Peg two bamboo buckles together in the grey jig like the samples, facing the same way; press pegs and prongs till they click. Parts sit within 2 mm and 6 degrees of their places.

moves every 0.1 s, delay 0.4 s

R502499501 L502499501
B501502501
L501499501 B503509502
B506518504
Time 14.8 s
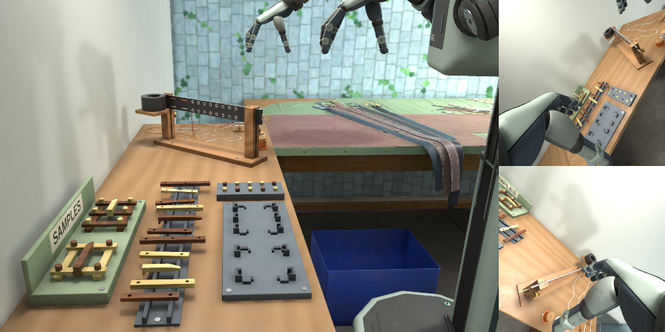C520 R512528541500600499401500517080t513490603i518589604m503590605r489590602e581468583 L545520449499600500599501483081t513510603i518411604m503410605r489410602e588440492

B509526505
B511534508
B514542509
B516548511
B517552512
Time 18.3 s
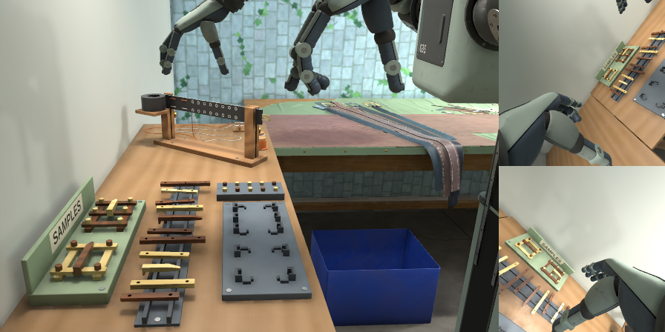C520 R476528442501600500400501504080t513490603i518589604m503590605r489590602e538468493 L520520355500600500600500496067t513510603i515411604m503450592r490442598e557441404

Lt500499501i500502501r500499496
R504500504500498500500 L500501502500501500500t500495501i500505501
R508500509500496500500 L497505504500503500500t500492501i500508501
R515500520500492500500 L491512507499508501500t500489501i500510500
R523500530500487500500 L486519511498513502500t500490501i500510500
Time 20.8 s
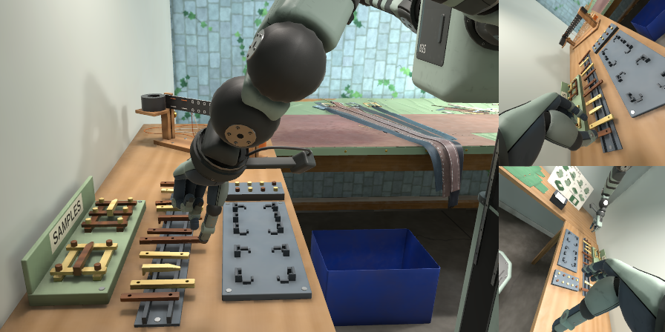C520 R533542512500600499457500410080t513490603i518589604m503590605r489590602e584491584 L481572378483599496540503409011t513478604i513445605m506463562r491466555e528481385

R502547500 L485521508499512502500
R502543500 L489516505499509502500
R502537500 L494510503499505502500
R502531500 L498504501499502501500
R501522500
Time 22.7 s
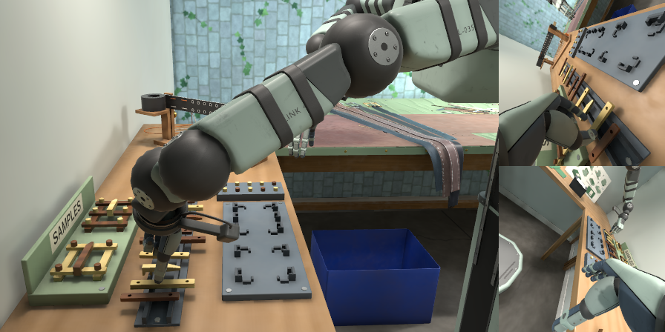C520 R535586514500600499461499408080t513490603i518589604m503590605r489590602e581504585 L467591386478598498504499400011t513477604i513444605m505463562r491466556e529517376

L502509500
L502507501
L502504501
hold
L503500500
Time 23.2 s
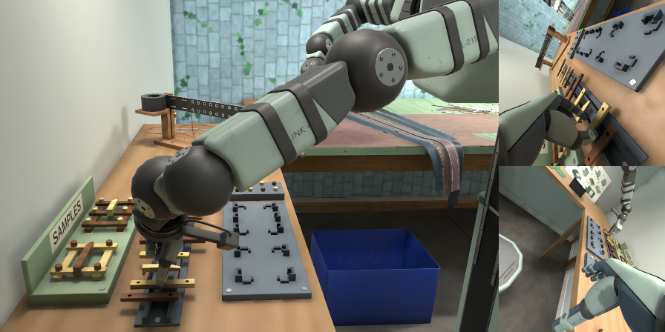C520 R535586514500600499461499408080t513490603i518589604m503590605r489590602e581504585 L468594386479598500502500400011t513477604i513444605m505463562r491466556e531521374

hold
hold
hold
L502499501500501500500t500496500i500503500
L502499501499502500500t500495500i500504500
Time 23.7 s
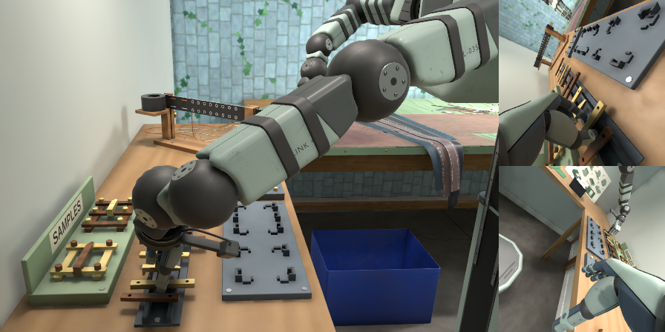C520 R535586514500600499461499408080t513490603i518589604m503590605r489590602e581504585 L468597386479598500502500400011t513477604i513444605m505463562r491466556e532523374

Lt500495500i500504500
L502498500500501500500t500495500i501505500
Lt500496500i501505500
Lt500496500i501505500
L502499501t500497499i500503499m500500499r500500499
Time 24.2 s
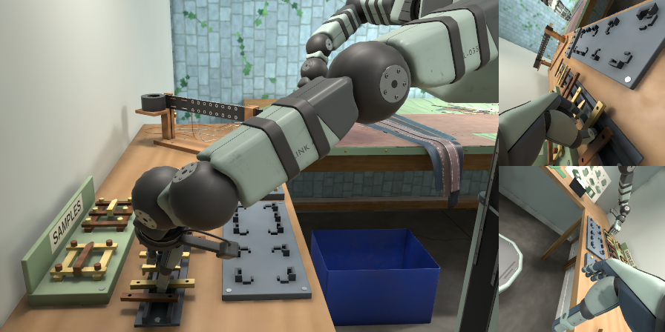C520 R535586514500600499461499408080t513490603i518589604m503590605r489590602e581504585 L468597386479598500501500400007t513475604i513446605m505463562r491466556e532524374

Lm500500498r500500497
L502497501t500496498m500500497
L502492501
L502489501t500497499m500500498r500500498
L504488502500498500500
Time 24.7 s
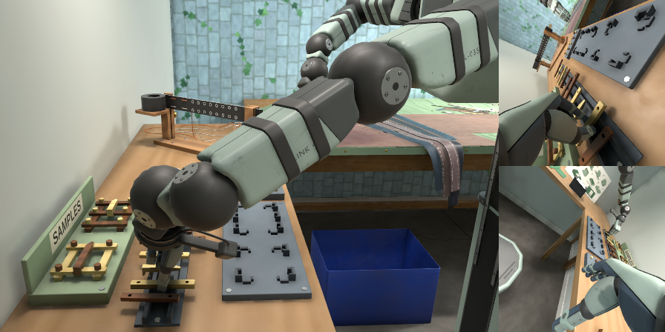C520 R535586514500600499461499408080t513490603i518589604m503590605r489590602e581504585 L468597386479598500500500400002t513471605i513450606m505463562r491466555e532524374

L507490505500495500500
L509493506500490500500
L511495505500485500500
L513497505500483500500
L515499505500483500500
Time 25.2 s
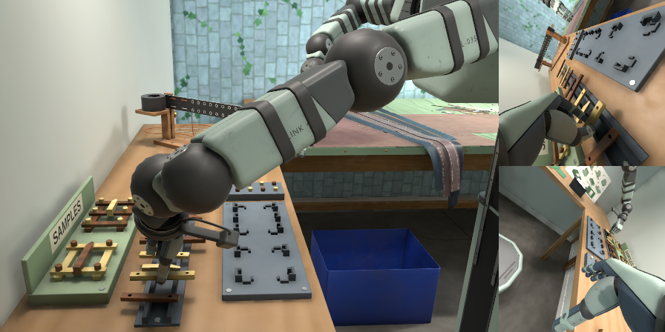C520 R535586514500600499461499408080t513490603i518589604m503590605r489590602e581504585 L468593386479598499502500400002t513471604i513449605m505463559r491466552e531520375

L514500504499482500500
L514501505500482499500
L513501506500483499500
L513500506500483500500
L513500506500482500500
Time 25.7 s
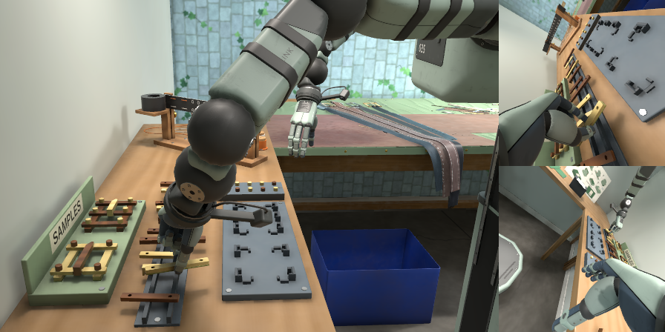C520 R535586515500600499461499408080t513490603i518589604m503590605r489590602e581504585 L473591389479598494530500405002t513471604i513449605m505463559r491466552e523502392

L513500506500482499500
L512499506500483500500
L512499506500483500500
L512500506500482500500
L512500505500482500500
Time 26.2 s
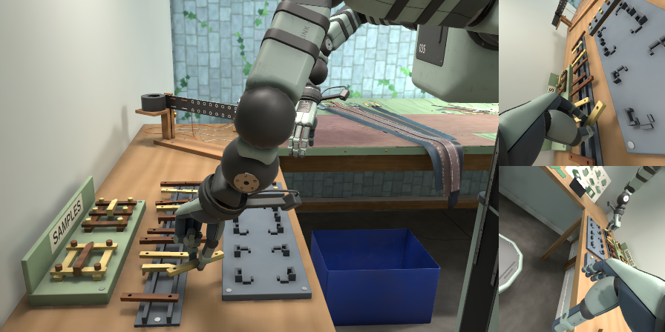C520 R535586515500600499461499408080t513490603i518589604m503590605r489590602e581504585 L479591392482598488559500420002t513471604i513449605m505463559r491466552e522493403

L512500506500483500500
L512499506500483500500
L512499505500483500500
L512499505500483500500
L512500505500482500500
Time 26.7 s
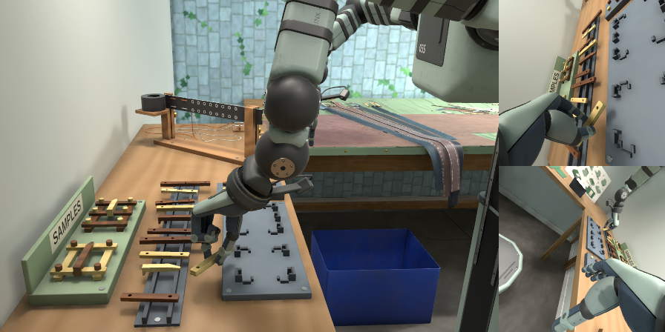C520 R535586515500600499461499408080t513490603i518589604m503590605r489590602e581504585 L485591395487598483582501443002t513471604i513449605m505463559r491466552e524487413

L512499505500482500500
L512499505500482500500
L511500505500483500500
L511502504500483500500
L510502503500485500500
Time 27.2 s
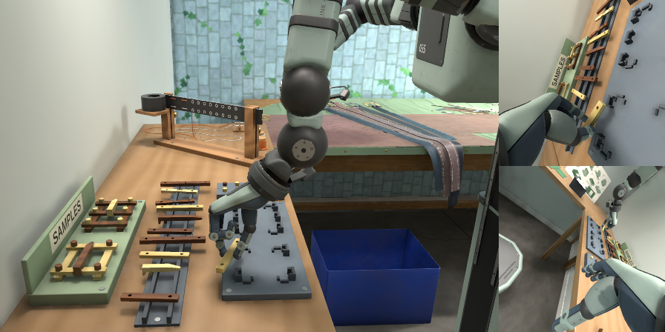C520 R535586515500600499461499408080t513490603i518589604m503590605r489590602e581504585 L491591398493598480596501472002t513471604i513449605m505463559r491466552e527482424

L507503503500488500500e503501507
L505503502500492500500
L503503500500496500500
hold
hold
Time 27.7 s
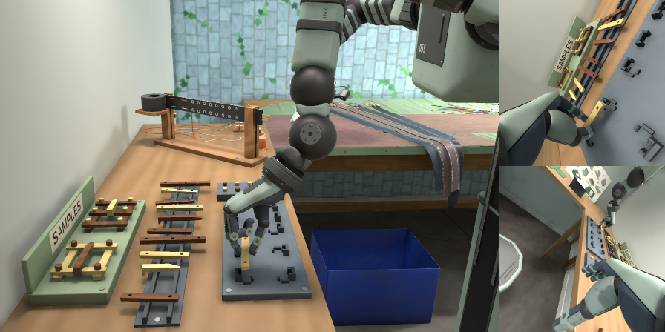C520 R535586515500600499461499408080t513490603i518589604m503590605r489590602e580504585 L497592401499598479600501501002t513471604i513449605m505463559r491466552e531481435

L501500499
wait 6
L499500499500501500500
L498501499500502500500
L498502499
L499503500501501500500
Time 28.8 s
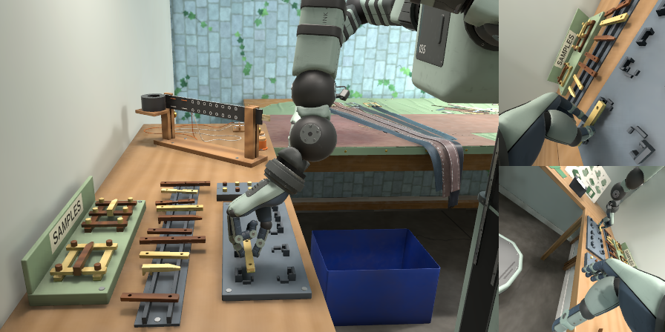C520 R535586515500600499461499408080t513490603i518589604m503590605r489590602e581504585 L498593401500598479600501507002t513471604i513449605m505463559r491466552e531482436

L500505500
L501506499
L501505499
L501504499
hold
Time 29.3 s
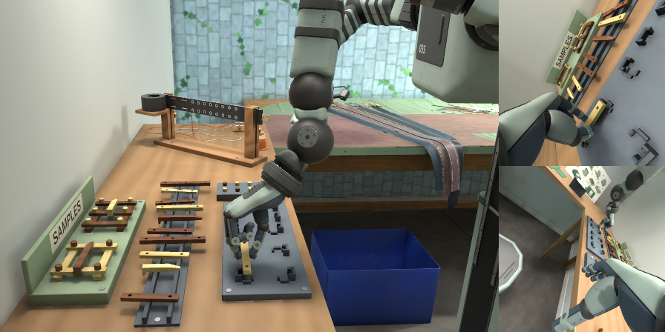C520 R535586515500600499461499408080t513490603i518589604m503590605r489590602e581504585 L496594402500598479600501505002t513471604i513449605m505463559r491466552e530482435

L501501499
hold
hold
hold
Lt500499500i500502500
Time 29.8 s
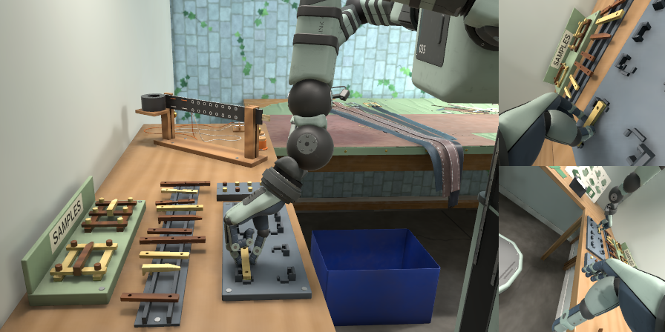C520 R535586515500600499461499408080t513490603i518589604m503590605r489590602e581504585 L496596401500598479600501504002t513471604i513449605m505463559r491466552e530485434

L501500499502500501500t500501500i500501500
Li500499500
L501500499501500500500
Lt500501500i500498500
L501500499i500498500
L501499499t500505500i499494500
Lt500507500i499491500m500500502r500500502
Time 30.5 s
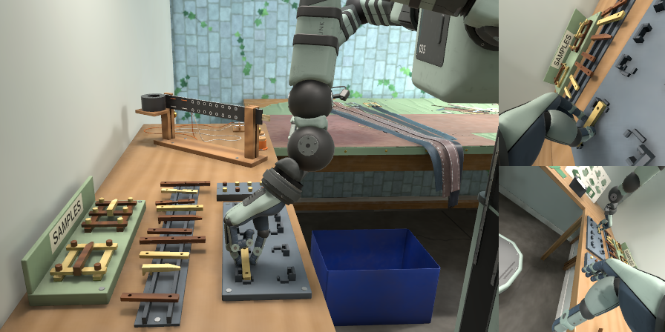C520 R535586515500600499461499408080t513490603i518589604m503590605r489590602e581504585 L496597401499598481600501504004t513472604i513449606m505463559r491466552e529485434

L501496499r500500503
L501493499i500497500
L500490500500501500500m500500502r500500502
L499488500500502500500i500501500
L497490501500506500500i500501500
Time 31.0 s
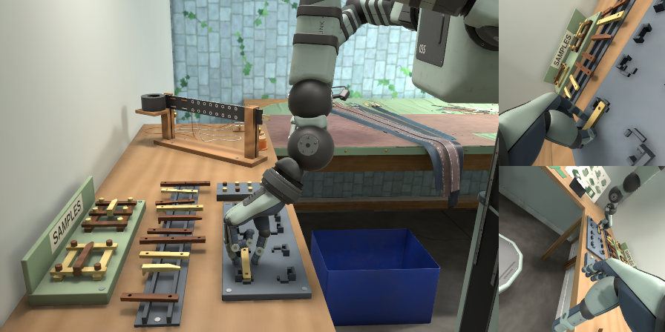C520 R535586515500600499461499408080t513490603i518589604m503590605r489590602e581504585 L496597401500598481600501504010t512476604i513444606m505463559r491466552e529485433

L493493502500511500500
L489497504500515500500
L487498505500517501500
L487499505500518501500
L487500505500518500500
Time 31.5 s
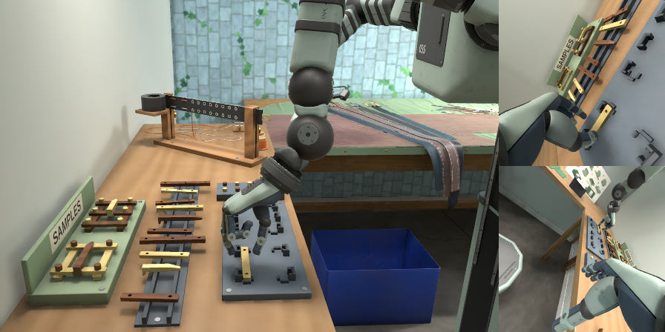C520 R535586515500600499461499408080t513490603i518589604m503590605r489590602e581504585 L496592402499598481600501500015t512480604i513441606m505463562r491466555e530480433

L487500506500518500500
L486499506500519500500
L486499505500519501500
L487500505500518501500
L487500505500518500500
